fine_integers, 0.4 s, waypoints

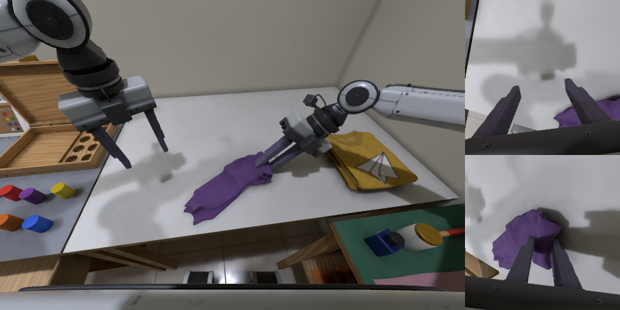R 421 -92 793, -7 61 -79, -7 -79 -61, 28. L 400 214 872, 0 0 -100, 58 -81 0, 79. Base. Head 0 50. Camera 147 0 1168, 64 0 -77, 0 -100 0
42112,-9219,79316,-24823,564,1224,2792,39976,21402,87177,-29881,-9618,61,7888,0,0,0,2,8730

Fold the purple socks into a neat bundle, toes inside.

42612,-11719,79816,-25822,579,1038,2790,40049,21413,87166,-29881,-9620,61,7888,-4,-2,-3,117,8730
